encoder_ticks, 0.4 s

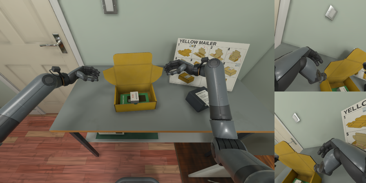R joints 28 22 10 91 77 -74 25, 655 -179 169, -10 91 -40, 99 11 2, 34, tips 17 22 124, 26 72 125, 6 72 125, -15 72 121. L joints 10 61 -8 110 97 -36 40, 608 228 165, 9 -91 -41, -100 -10 -1, 35, tips 17 -21 124, 26 -72 124, 6 -72 124, -15 -72 121. Torso joints 618. Base. Head 0 47. Camera 131 0 553, 68 0 -73, 0 -100 0
2361,2303,2161,3086,2920,1204,2335,34,17,22,124,26,72,125,6,72,125,-15,72,121,2165,2747,1953,3297,3155,1636,2505,35,17,-21,124,26,-72,124,6,-72,124,-15,-72,121,618,0,0,2048,2048,2583

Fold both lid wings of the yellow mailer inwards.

2366,2300,2161,3076,2923,1207,2341,34,17,21,124,26,72,125,6,72,125,-15,72,121,2177,2733,1949,3282,3162,1634,2492,35,17,-21,124,26,-72,124,6,-72,124,-15,-73,121,618,0,0,2048,2048,2583
